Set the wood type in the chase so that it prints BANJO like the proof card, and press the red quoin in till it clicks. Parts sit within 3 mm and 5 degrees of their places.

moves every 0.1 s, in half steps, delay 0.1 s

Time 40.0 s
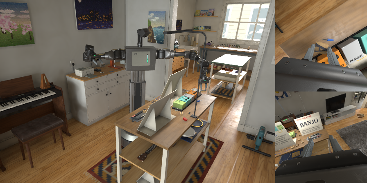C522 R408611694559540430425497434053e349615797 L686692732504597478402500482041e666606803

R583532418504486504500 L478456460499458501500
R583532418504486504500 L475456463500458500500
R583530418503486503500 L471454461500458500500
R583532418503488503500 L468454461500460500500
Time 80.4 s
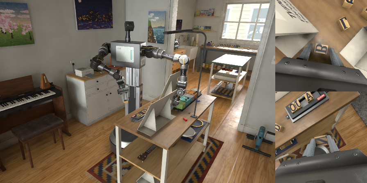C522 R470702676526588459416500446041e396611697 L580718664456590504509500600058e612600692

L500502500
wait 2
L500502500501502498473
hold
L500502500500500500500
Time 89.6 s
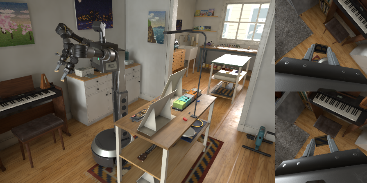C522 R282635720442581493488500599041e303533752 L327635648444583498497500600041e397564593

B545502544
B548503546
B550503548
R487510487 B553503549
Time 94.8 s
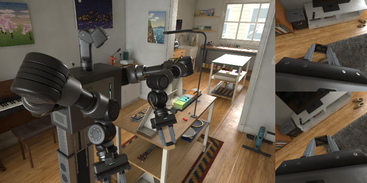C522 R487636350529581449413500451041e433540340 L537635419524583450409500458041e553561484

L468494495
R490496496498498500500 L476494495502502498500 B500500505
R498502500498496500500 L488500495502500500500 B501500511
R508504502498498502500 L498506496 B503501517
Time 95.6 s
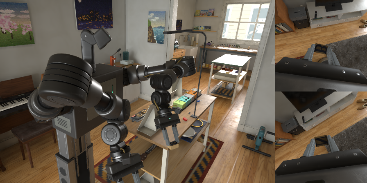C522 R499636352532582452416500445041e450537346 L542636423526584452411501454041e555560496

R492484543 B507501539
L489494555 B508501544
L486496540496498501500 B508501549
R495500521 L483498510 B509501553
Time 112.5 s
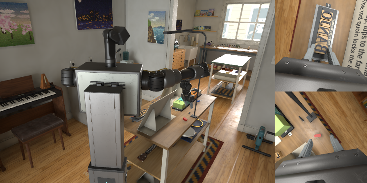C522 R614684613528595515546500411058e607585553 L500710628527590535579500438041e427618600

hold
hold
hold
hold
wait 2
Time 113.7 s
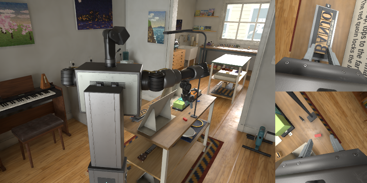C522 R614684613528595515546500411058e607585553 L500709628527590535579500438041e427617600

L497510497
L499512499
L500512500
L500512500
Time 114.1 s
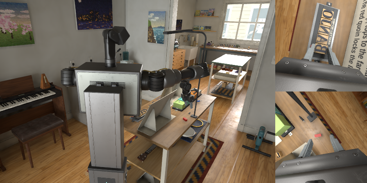C522 R614684613528595515546500411058e607585553 L500712628527590534579500439041e426619600

L500512500
L499512499
L499512499
L499512499
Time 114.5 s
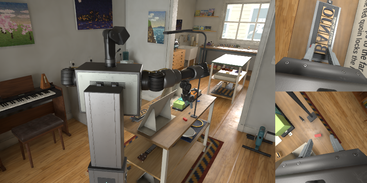C522 R614684613528595515546500411058e606585553 L500714628527590534579499439041e427620599

L500512500
L500512500
L500508500
hold
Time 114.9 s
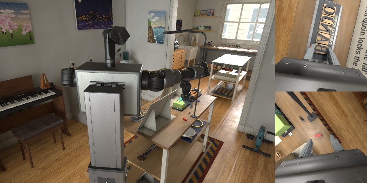C522 R614684613528595515546500411058e607585553 L500716628527590534579500439041e427622598

L500502500
hold
hold
L500502500500500500517
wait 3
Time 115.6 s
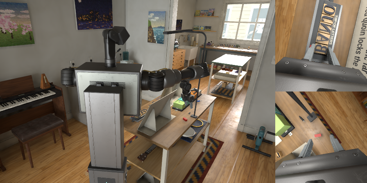C522 R614684613528595515546500411058e606585553 L500717628527590535579500439045e427622598

hold
hold
hold
hold
R498512504499502501500 L500482500
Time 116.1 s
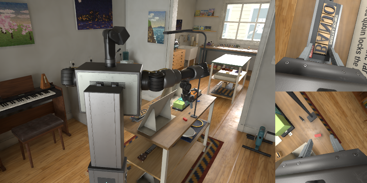C522 R614684613528595515546500411058e607585553 L500717628527590535579500439058e427622598

R497524511497502503500 L496464501
R493542518497502506500e484538524 L480442505
R491556522497504508500e481548526 L456434512500498500500
R488572525496504510500 L427442520501496499500
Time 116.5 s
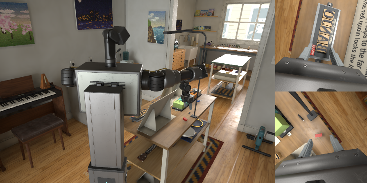C522 R613690616526596513545500411058e605588556 L498708628527590535579500439058e425618601

R488578528497504508500 L402462528501496499500
R491576522497502506500 L388472533503496497500
R494566511497502503500 L383478532503496497500e389470518
R498548504 L383478532501494499500
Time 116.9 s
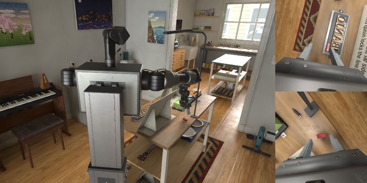C522 R611705621521597509543500410058e598600564 L478700634527589537581500441058e406611607

R500532500 L386478529501494499500
R500516500 L386478529504496499500
L388478530504496499500
L395480529501496499500
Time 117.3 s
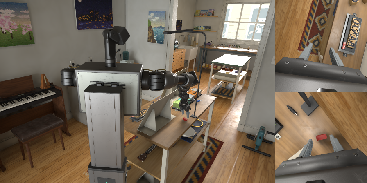C522 R611711621521597509542499409058e594605566 L455696640527588540583500444058e384605608

L408482525501496499500
L432488518501496499500
R501500499 L454490513
L476494507e482488495
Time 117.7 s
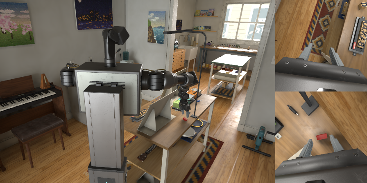C522 R611711621521597509542499409058e594605566 L438693645527587542585500447058e367602605

hold
hold
hold
hold
R500510500
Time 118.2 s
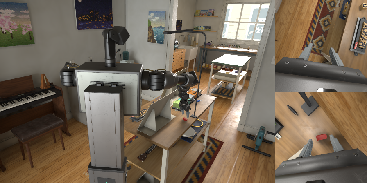C522 R611711621521597509542500409058e595605566 L436692646527587542585500447058e364600604

R500520500501500501500
R499530499501498501500
R500532497
R500530500
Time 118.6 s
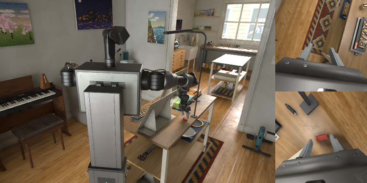C522 R611715621520597510542500409058e594608567 L436692645526587542585500447058e364601604

R500524500
R500512500
hold
R499500499
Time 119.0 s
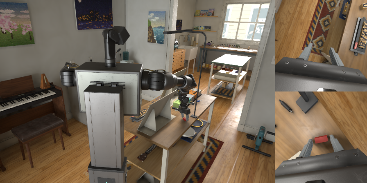C522 R611720621520597510543500410058e592611567 L436692646526587542585500447058e364601604

hold
hold
R500500500500500500473
hold
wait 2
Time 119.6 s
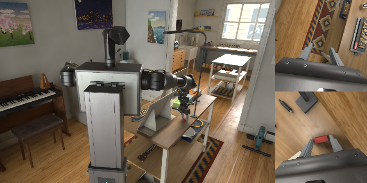C522 R611720621520597510543500410048e592611567 L436692646526587542585500447058e364601604

hold
hold
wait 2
R500482500
R500464497
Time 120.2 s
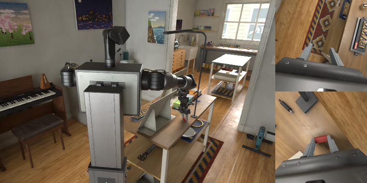C522 R611720621520597510543500410041e592611567 L436692646526587542585500447058e364601604

R506438492501494499500
R509420483503488497500
R518404469506478494500
R522400459507470493500e567424422
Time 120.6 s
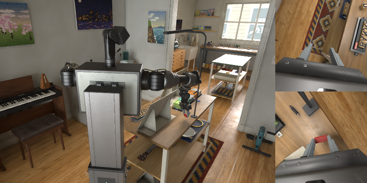C522 R612706619521597513548501412041e598603563 L436692646526587542585500447058e364601604

R515394461510468493500e563426412
R501388469511470495500e553436413
R483384483513472493500e540448423 L500500500
R470386495514476495500e528458434
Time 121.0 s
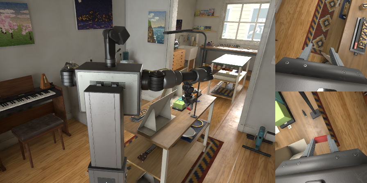C522 R614684612522594525566504425041e611588546 L437692645526587542585500447058e364600604

R462388506514480497500e518464452
R457390510513484499500e511464465
R452390516513486499500
R447392520513488499500
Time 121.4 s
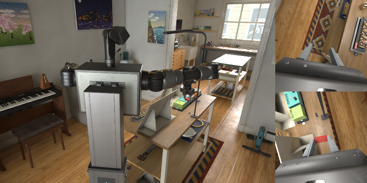C522 R606662612520591537575510435041e615581534 L436692645526587542585500447058e364601604

R444396526513488499500
R440400533510490499500
R435412545506494500500
R431428558e457444574
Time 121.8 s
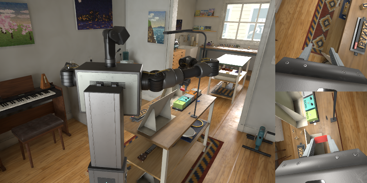C522 R595641618518587546580514442041e614574534 L437692645526587542585500447058e365601604

R422464566494504500500e444446592
R411496563490506501500e430458606
R399522545490506501500e423464602
R393534525494504500500e426474588
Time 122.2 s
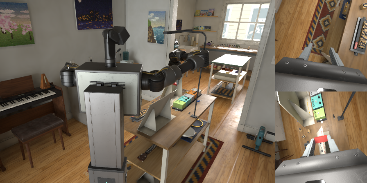C522 R579635630518589542579512440041e604564552 L436692645526587542585500447058e365601604

R391540508497502497500
R393542498
R391546494499500499500e426502571
R393546492e415492568
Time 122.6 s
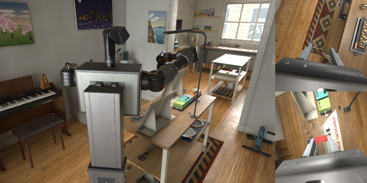C522 R557644632520590539578510438041e589561569 L436692645526587542585500447058e365601604

R393546492499500499500e408494566
R394548491497500497500e407512565
R400552488496500498500e410526559
R405556488496500501500e415532551
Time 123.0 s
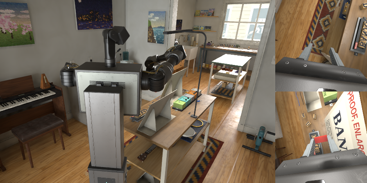C522 R535654631522590538578508438041e571561583 L436693646526587542585500447058e365601604

R413562487496498501500e416538545
R420568486493498501500
R425572486491498503500
R432574484490498504500
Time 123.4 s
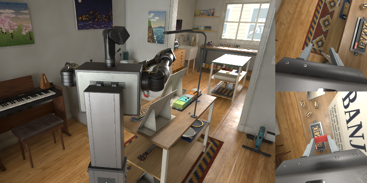C522 R520665629521591535578506438041e554569592 L437692645526587542585500447058e365601604

R442578483490498504500
R449580482490498504500
R454582483490500504500
R455582482489500505500
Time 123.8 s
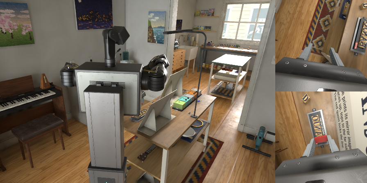C522 R506682625518594528579503439041e544581597 L436692645526587542585500447058e365601604

R457582481489498505500
R459580484489498505500
R466576485490498504500
R476572490
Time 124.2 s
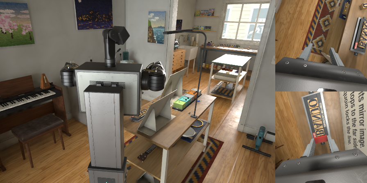C522 R499697623515597521579501439041e536595598 L436692646526587542585500447058e365601604

R486558494497500503500
R494542497
R499522499
hold
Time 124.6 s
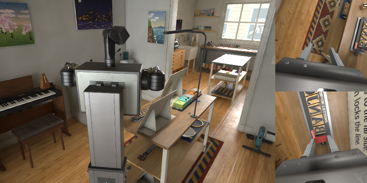C522 R495710621513598518579500439041e533604597 L436692646526587542585500447058e365601604

hold
hold
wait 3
R503502503
R504504504
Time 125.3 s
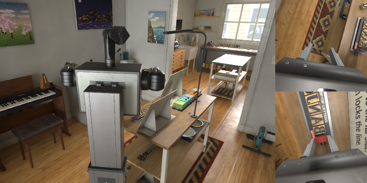C522 R495710621513598518579500439041e533605597 L436692645526587542585500447058e364601604

R504508504
R501510504
R501512504501500499500
R501512501
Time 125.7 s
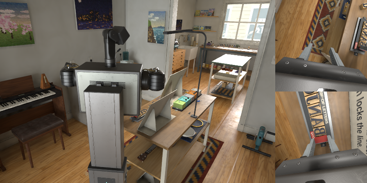C522 R496712622513597518579500439041e533606597 L436692645526587542585500447058e364601604

R501510501
R504506504
R508502509
R510500510
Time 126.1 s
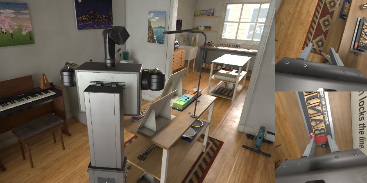C522 R496714623514597518579500439041e532608596 L436692645526587542585500447058e364601604

R508502509
R506504506
R503508503
R501510501
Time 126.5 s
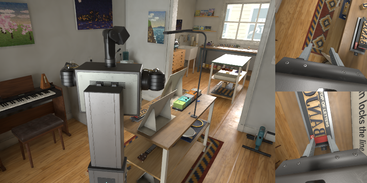C522 R498714625514597518579500439041e533608596 L436692645526587542585500447058e364601604

R500512500
R499512499
R499512499
R500514500
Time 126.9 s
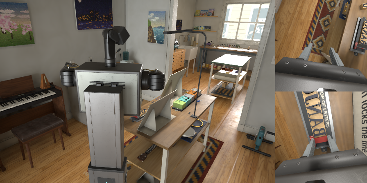C522 R498716625514597518579500439041e532610596 L436692645526587542585500447058e364601604

R500514500
R500518500
R500502503500500500500
R501500501499500501500
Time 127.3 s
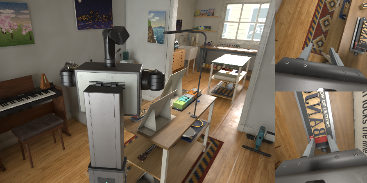C522 R498717625514597519579500439041e531611596 L436692645527587542585500447058e365601604

hold
hold
hold
hold
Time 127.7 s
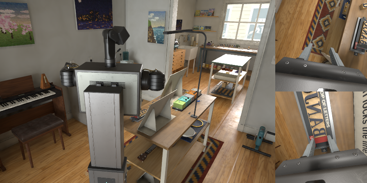C522 R498717625514597518579500439041e532610596 L436692645527587542585500447058e365601604

R500500500
R501502499
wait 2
R501502499497500500517
hold
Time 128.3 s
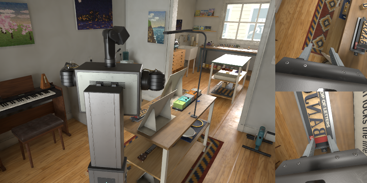C522 R498717625514597519579500439041e532610596 L436692645526587542585500447058e364601604

hold
R500502500500500500500
hold
hold
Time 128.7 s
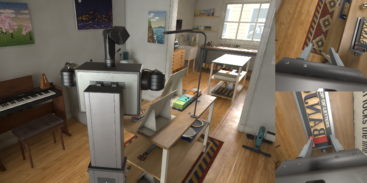C522 R498718625514597518579500439058e532611596 L436692646526587542585500447058e364601604

hold
hold
R500484500
R500468500
R500444500503500497500
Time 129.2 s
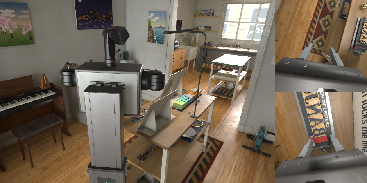C522 R498716625514597518579500439058e532610596 L436692646526587542585500447058e365601604

R500426497507500493500
R499406499516500488500
R499398499523500484500e474426511
R499402499524500482500e455424508
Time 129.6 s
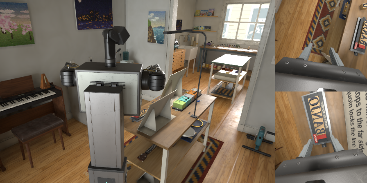C522 R498700625519595525579500439058e533600598 L437692646526587542585500447058e364601604

R499418499522500482500e442424506
R499440499516500485500e443438502 Le500502500
R501460499512502489500e455460499
R501478501e476476498
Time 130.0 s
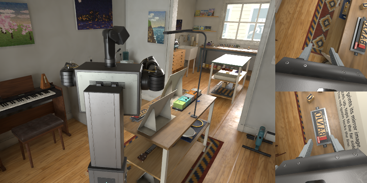C522 R497685624529588538579500439058e524586599 L436692645526587542585500447058e365601604

R501492501503500497500e490490498
hold
R501500499
hold
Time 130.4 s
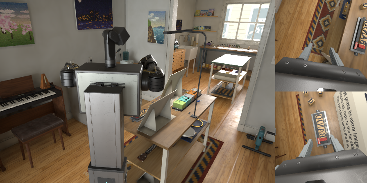C522 R498683625531586540579500439058e520583598 L436692645526587542585500447058e364601604

hold
hold
hold
hold
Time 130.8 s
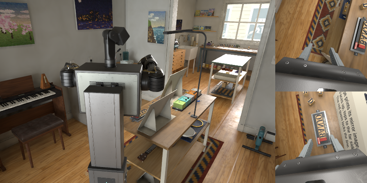C522 R498683624531586540579500439058e520583598 L436692645526587542585500447058e364601604

hold
hold
hold
hold
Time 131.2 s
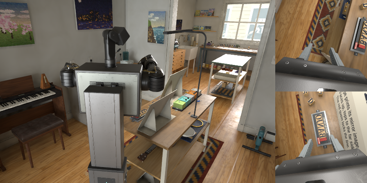C522 R498683624531586540579500439058e520583598 L436692646526587542585500447058e364601604

done
